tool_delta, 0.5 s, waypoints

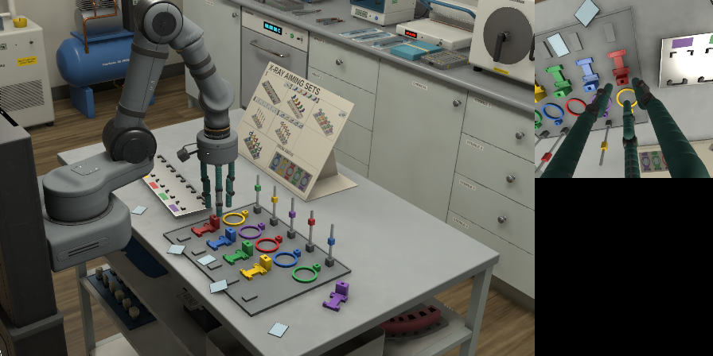R -104 883 1517, 1 100 0, -91 1 40, 44. Base. Camera 951, 1 47 88, 100 -2 0

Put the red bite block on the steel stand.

R501500533500500500500 B500500500
